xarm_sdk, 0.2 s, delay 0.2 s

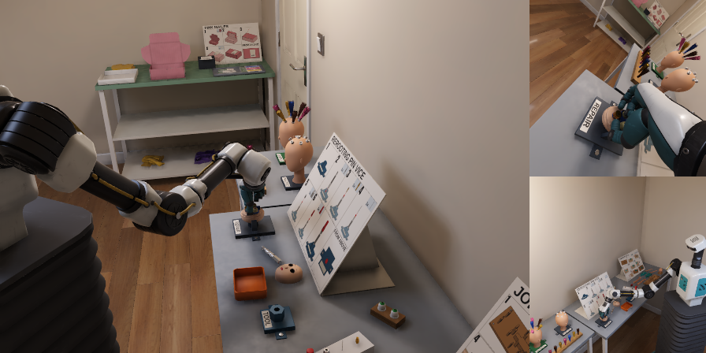R 621 -229 64, 4 3 -100, 81 58 5, 12, tips 17 28 106, 17 66 107, 6 44 74, -10 40 66, -21 39 60. Base. Camera -492 -878 778, 80 42 -42, 45 -89 -4
arm.set_servo_cartesian([620.8, -228.5, 64.4, 177.3, -0.1, 125.4])
arm.set_gripper_position(109)
arm.move_thumb(17.3, 27.6, 106.5)
arm.move_index(17.3, 66.4, 107.5)
arm.move_middle(6.2, 43.5, 74.4)
arm.move_ring(-9.8, 40.3, 66.0)
arm.move_little(-21.2, 39.1, 59.6)
base.move(0.0, 0.0, 0.0)

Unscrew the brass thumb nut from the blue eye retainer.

arm.set_servo_cartesian([620.9, -228.5, 64.6, 177.3, -0.1, 125.4])
arm.set_gripper_position(45)
arm.move_thumb(17.3, 32.6, 106.5)
arm.move_index(17.3, 61.4, 107.5)
arm.move_middle(6.2, 43.6, 74.5)
arm.move_ring(-9.8, 40.3, 65.9)
arm.move_little(-20.6, 39.2, 59.6)
base.move(0.2, 0.1, 0.0)
